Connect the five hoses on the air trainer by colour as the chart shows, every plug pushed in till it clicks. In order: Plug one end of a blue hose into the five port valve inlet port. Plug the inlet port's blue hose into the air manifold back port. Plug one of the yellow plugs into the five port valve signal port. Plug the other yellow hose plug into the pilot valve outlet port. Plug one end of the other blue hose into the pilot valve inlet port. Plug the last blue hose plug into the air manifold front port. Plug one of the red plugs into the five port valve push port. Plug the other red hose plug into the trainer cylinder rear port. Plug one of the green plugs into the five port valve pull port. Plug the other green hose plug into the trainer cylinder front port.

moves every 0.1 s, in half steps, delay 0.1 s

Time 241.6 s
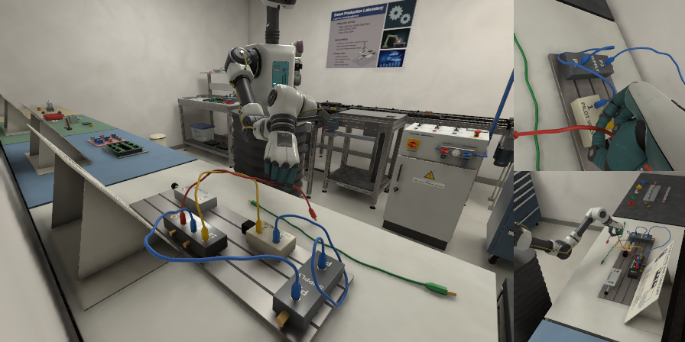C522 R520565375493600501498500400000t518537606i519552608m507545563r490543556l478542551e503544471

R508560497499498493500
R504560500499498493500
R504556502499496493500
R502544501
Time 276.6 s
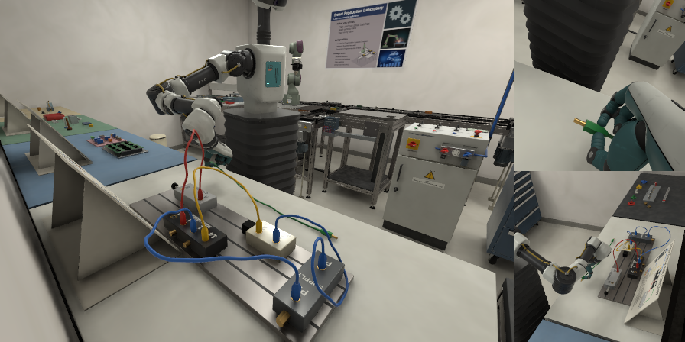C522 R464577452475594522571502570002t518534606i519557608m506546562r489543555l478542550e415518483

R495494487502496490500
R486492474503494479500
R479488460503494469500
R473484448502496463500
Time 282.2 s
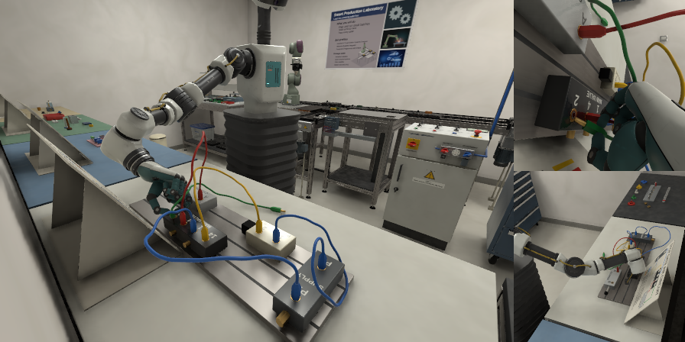C522 R453575368521572434595500530001t517535606i518557609m506546562r490543556l478542551e435522467

Rt502514493i503486492
hold
hold
hold
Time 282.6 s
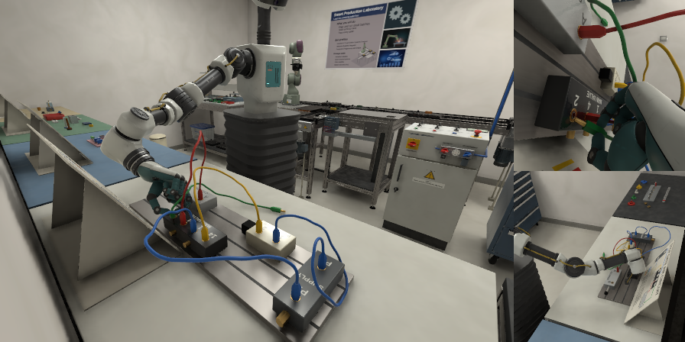C522 R453575368521572434595500530002t517534607i518556609m506546562r490543556l478542551e435522467

hold
R502498505496500500500
R502500510490500498500
R502500514485500495500
R499502517483500494500t503517490i504484489
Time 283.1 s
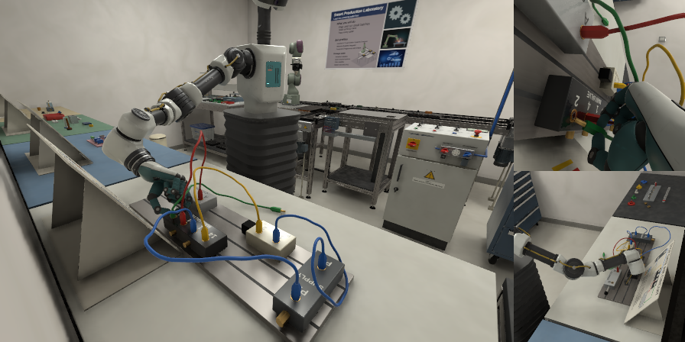C522 R454575369522568430595500530002t516535607i518557609m506546562r490543556l478542551e431523470

R497502516481500493500t503519489i504482487
R497502516481500493500t504522487i505479485
R499500513485500495500t504524484i505477482
R499502511t505526482i506476480
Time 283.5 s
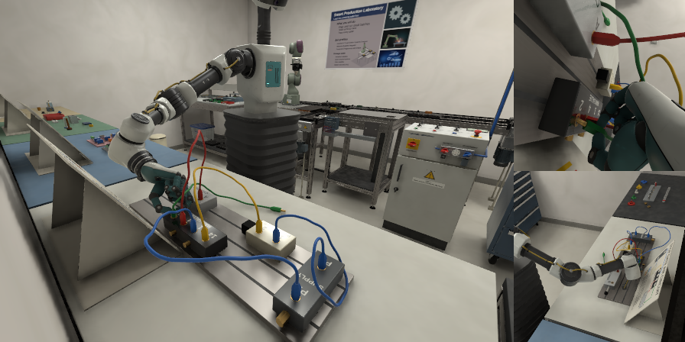C522 R453575371525558422595500530001t516535606i518557609m506546562r490543556l478542551e424522475

Rt505527481i506474479
R499504506
R498504508
hold
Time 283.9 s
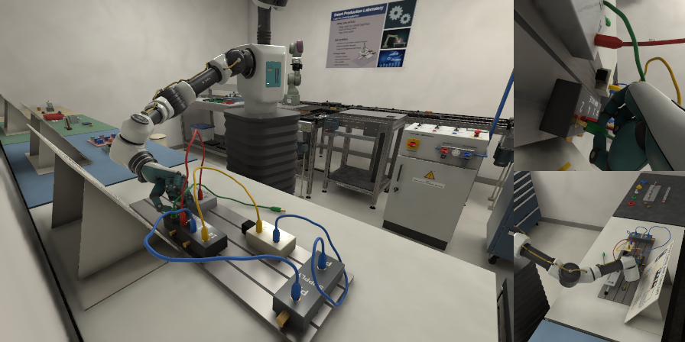C522 R453576371525557422595500530001t515536607i518557609m506546562r490543556l478542551e424522476

hold
hold
hold
R499502506t507523483i506476480
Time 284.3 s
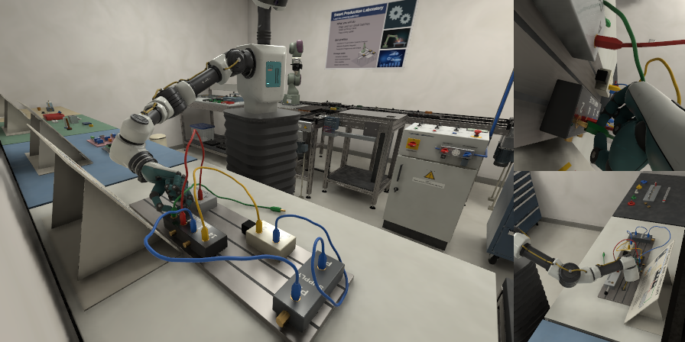C522 R453576372525557422595500530000t514536606i518557610m506546562r490543556l478542551e423521476

R498502508t507521486i505477482
R498502510500500500500t506520487i505478483
R498504510t506519488i505479484
R497504512i505480485
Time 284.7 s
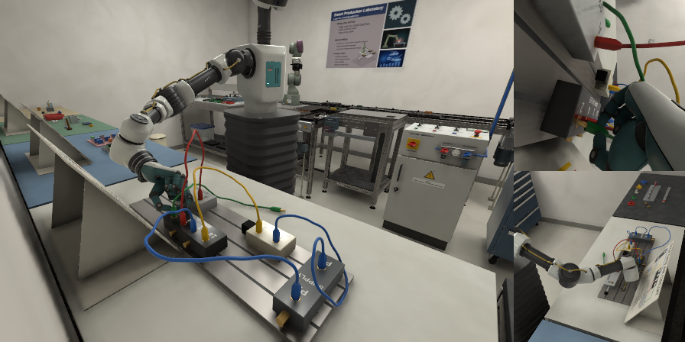C522 R452575372525557421595500530001t515536606i518557610m506546562r490543556l478542551e423521476

R496502514t505518489
R494504517
R496504518i504481486
R494506517
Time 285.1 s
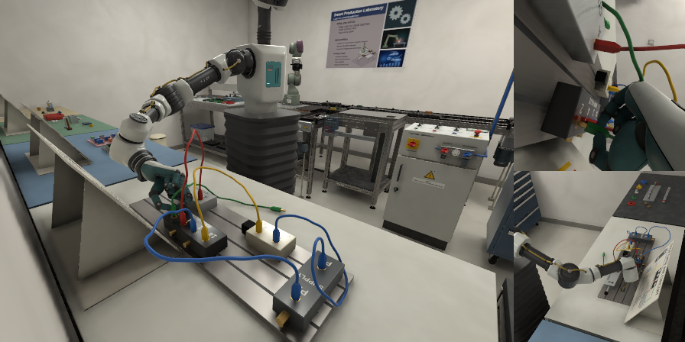C522 R452575373525557421595500530001t515535607i518557610m506546562r490543556l478542551e420519477

R494504517
R495506515
Rt506517490i504481486
R496504509t505518489
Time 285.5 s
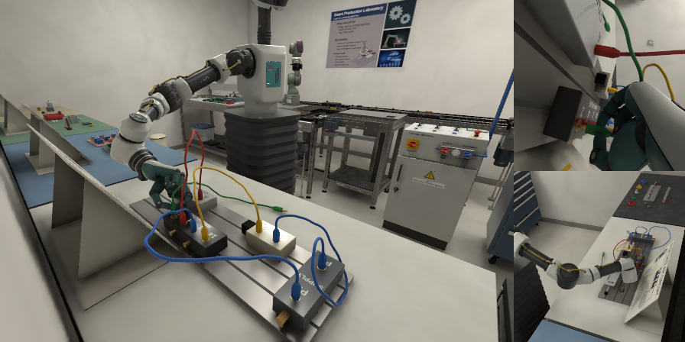C522 R452575375525556421595500530001t515535607i518557610m506546562r490543556l478542551e419518478

hold
hold
R498506510498500495500
R498510510495500491500t506525483i506475480m500499501
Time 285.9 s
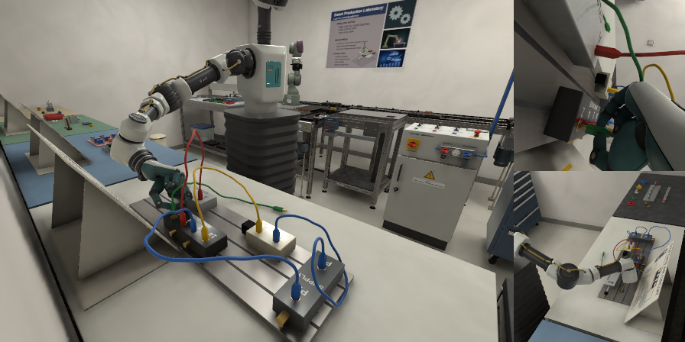C522 R451575375526555421595499530001t514535607i518557610m506546562r490543556l478542551e419518478

R498512510498500490500t507527481i507474478l501500500
R498512508501500494500t507527480i507473477
R499506506502500496500
Rt508527480
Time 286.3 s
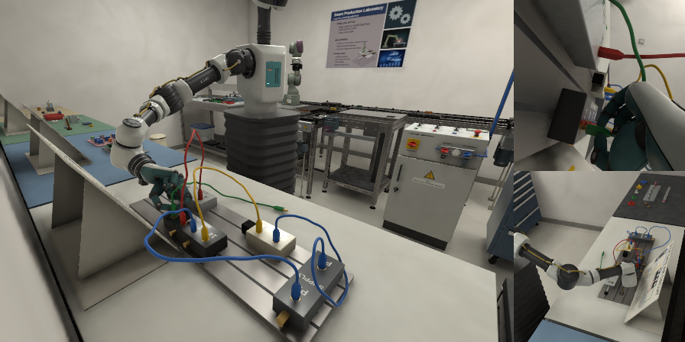C522 R451576375529552420595494530001t514535607i518557610m506545563r490543556l478542551e420520478

hold
hold
R502508505504500495500
R503512503504500491500
